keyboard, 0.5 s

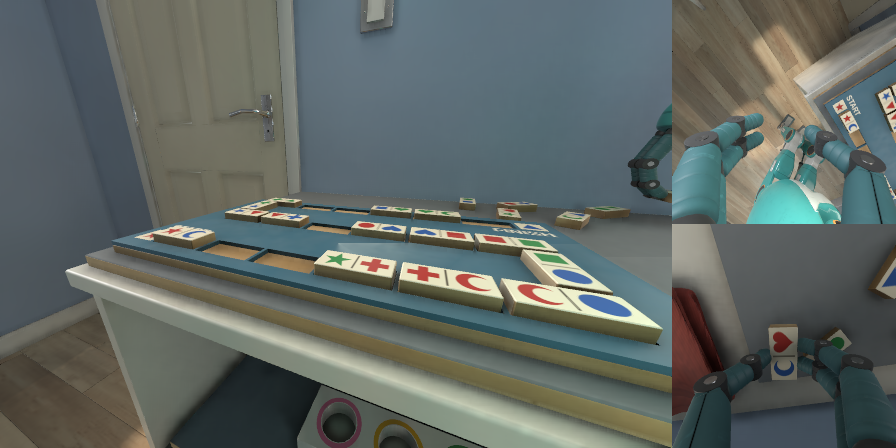R 553 55 364, 0 100 -1, -88 0 47, 25, tips 0 -21 145, 12 21 146, -12 20 147. L -364 -92 202, -1 100 0, 86 1 51, 45, tips 0 31 145, 12 -30 147, -12 -30 147. Base. Head 6 17. Camera 126, 0 30 96, 100 0 0

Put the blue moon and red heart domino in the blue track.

R> a139 r4 s31 q20 x15 middle 0 -1 0
